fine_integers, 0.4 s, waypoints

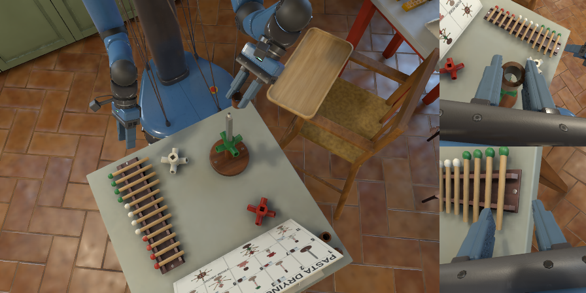R 454 -338 879, 47 -40 -79, -88 -23 -41, 48. L 633 -41 1156, 24 -74 -63, -95 -31 1, 28. Base. Camera 980 -258 1859, -34 16 -93, 48 88 -3
45377,-33843,87906,-22398,19426,-10225,4809,63313,-4110,115645,19841,-14361,9440,2772,0,0,0

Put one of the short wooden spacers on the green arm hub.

45388,-33850,87896,-22400,19424,-10217,4809,63998,-6822,115524,20140,-14002,9674,2400,-1,-2,0
